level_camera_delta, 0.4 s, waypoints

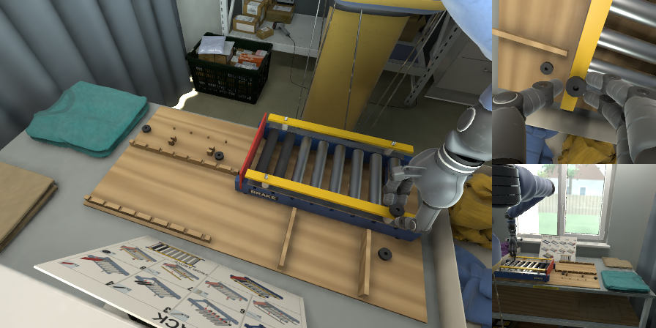R 349 516 249, 0 100 -1, 10 1 100, 30, tips 0 -27 177, 15 26 178, -15 25 178. Base. Camera 653, 0 81 59, 100 0 0

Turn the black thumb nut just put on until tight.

R502500501500405500500t500501500i500499500m500499500 B500500500
